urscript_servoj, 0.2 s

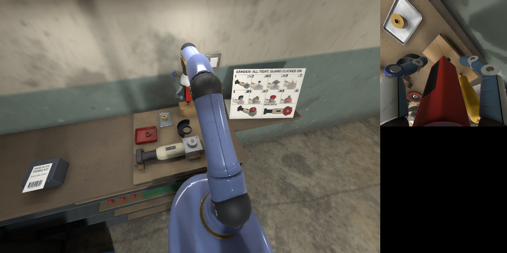R joints -2 48 -9 55 8 78 69, 655 -22 155, -1 2 -100, 26 -97 -2, 73, tips 0 -45 147, 39 21 147, -38 23 146. Torso joints 579. Base. Head -14 52. Camera 13 132 697, 60 -15 -78, -25 -97 0
servoj([-0.0322, 0.8364, -0.1617, 0.9532, 0.1379, 1.3693, 1.2038])
rq_move(124)
set_thumb([0.000, -0.045, 0.147])
set_index([0.039, 0.021, 0.147])
set_middle([-0.038, 0.023, 0.146])
set_torso([0.579])
set_base([0.000, 0.000, 0.0000])
set_head([-0.2502, 0.9007])

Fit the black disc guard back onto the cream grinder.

servoj([-0.0321, 0.8370, -0.1618, 0.9488, 0.1378, 1.3733, 1.2042])
rq_move(123)
set_head([-0.2520, 0.8999])
